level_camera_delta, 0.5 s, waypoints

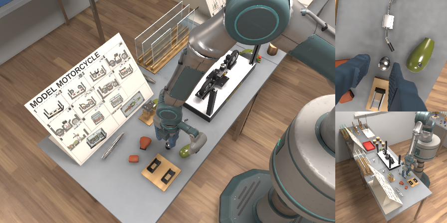R -3 890 452, 1 100 1, 79 0 -62, 38. Base. Camera 1706, -2 83 55, 100 2 0

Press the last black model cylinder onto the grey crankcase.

R499539501500500500500 B500500500
